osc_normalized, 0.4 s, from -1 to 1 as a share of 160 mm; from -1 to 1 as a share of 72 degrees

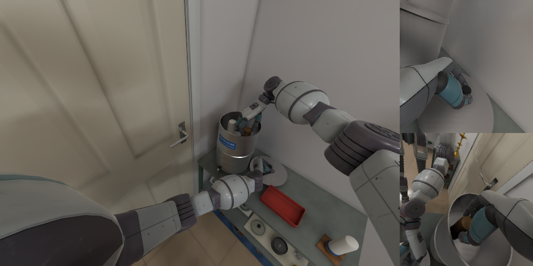R 774 49 322, 0 -2 -100, -64 77 -2, 46, tips 22 24 153, 31 90 155, 6 90 155. L 809 -149 42, 52 -67 -54, -79 -61 0, 11, tips 21 -36 153, 23 -80 154, 9 -56 78. Base. Camera 102 36 856, 68 30 -67, 41 -91 0

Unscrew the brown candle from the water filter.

[-0.007, 0.009, 0.020, 0.005, -0.006, -0.516, 0.04, -0.001, -0.029, 0.001, -0.005, 0.050, -0.001, 0.000, 0.036, -0.001, 0.000, 0.000, 0.000, 0.000, 0.000, 0.000, 1.00, 0.000, 0.000, 0.000, 0.000, 0.000, 0.000, 0.000, 0.000, 0.000, 0.000, 0.000, 0.000]
